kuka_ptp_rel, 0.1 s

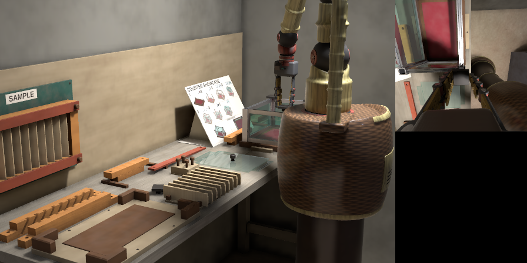R joints 54 -2 46 104 1 33 40, 289 -351 1074, 1 1 -100, -100 9 0, 43. Torso joints 391. Base. Camera -379 1958 1556, 41 -88 -25, -91 -42 -1

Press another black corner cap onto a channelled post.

PTP_REL {A1 0.10, A2 0.17, A3 0.04, A4 -0.16, A5 -0.29, A6 -0.15, A7 0.38}
GRIP(33.6)
